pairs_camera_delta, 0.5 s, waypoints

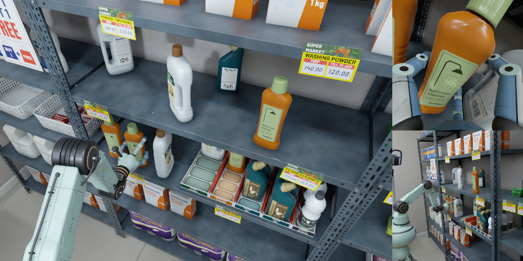R -258 67 1289, 31 -66 69, 95 23 -20, 98, tips 0 -61 148, 48 29 148, -47 28 147. Base. Camera 1071, 0 -72 -69

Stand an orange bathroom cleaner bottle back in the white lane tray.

position x=+0 y=+0 z=+0 grip=-21 thumb thumb_x=+0 thumb_y=+32 thumb_z=-4 index index_x=-18 index_y=-19 index_z=-4 middle middle_x=+16 middle_y=-18 middle_z=-4 | base forward=+0 left=+0 turn_left=+0.0
